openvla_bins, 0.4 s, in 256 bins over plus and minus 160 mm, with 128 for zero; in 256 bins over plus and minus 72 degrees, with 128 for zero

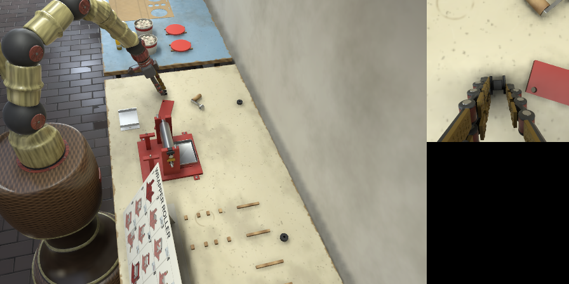R -261 -262 1762, 29 58 76, 24 72 -65, 25. Base. Camera 1176, 4 -67 -74

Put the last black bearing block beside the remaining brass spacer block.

128 127 126 128 128 128 30 128 128 128
